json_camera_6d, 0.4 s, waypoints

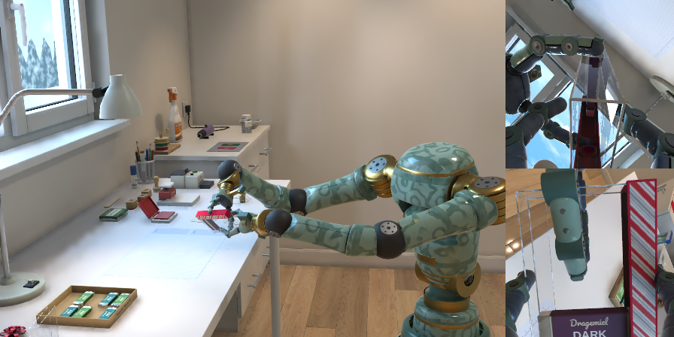R -82 132 1611, -11 72 -69, -56 -62 -55, 73, tips 0 -42 97, 0 42 98. L -69 137 1602, -76 5 65, -38 78 -50, 29, tips 0 20 97, 0 -20 97. Camera 636, -3 -98 -22
{"right": {"position": [-0.082, 0.132, 1.611], "rotation": [0.817, -0.326, -0.475, -0.564, -0.618, -0.547], "gripper": 0.073, "thumb": [0.000, -0.042, 0.097], "index": [0.000, 0.042, 0.098]}, "left": {"position": [-0.069, 0.137, 1.602], "rotation": [0.528, 0.627, 0.573, -0.376, 0.778, -0.503], "gripper": 0.029, "thumb": [0.000, 0.020, 0.097], "index": [0.000, -0.020, 0.097]}}

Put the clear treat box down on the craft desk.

{"right": {"position": [-0.101, 0.141, 1.654], "rotation": [0.700, -0.354, -0.620, -0.694, -0.543, -0.473], "gripper": 0.058, "thumb": [0.000, -0.014, 0.097], "index": [0.000, -0.002, 0.091]}, "left": {"position": [-0.037, 0.134, 1.572], "rotation": [0.528, 0.627, 0.573, -0.376, 0.777, -0.504], "gripper": 0.033, "thumb": [0.000, 0.022, 0.097], "index": [0.000, -0.022, 0.097]}}
